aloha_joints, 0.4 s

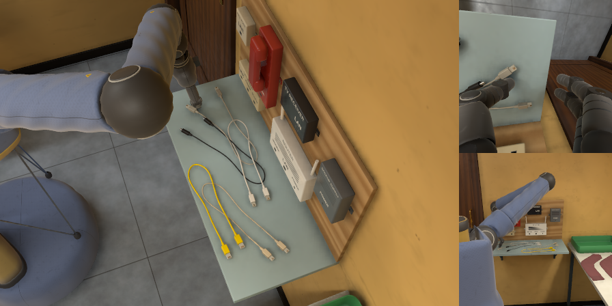R joints -19 120 9 132 -51 3 84, 583 -458 32, 24 6 -97, 48 86 17, 79, tips 0 -52 177, 15 50 178, -15 50 178. Torso joints 566. Base. Camera -102 -1177 1238, 41 34 -85, 64 -77 0
[-0.333, 2.092, 0.157, 2.306, -0.888, 0.051, 1.475, 0.52, 0.000, -0.052, 0.177, 0.015, 0.050, 0.178, -0.015, 0.050, 0.178, 0.566, 0.000, 0.000, 0.000]

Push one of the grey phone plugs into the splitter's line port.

[-0.299, 2.101, 0.161, 2.304, -0.905, 0.089, 1.481, 0.53, 0.000, -0.052, 0.176, 0.015, 0.050, 0.178, -0.015, 0.050, 0.178, 0.566, 0.000, 0.000, 0.000]
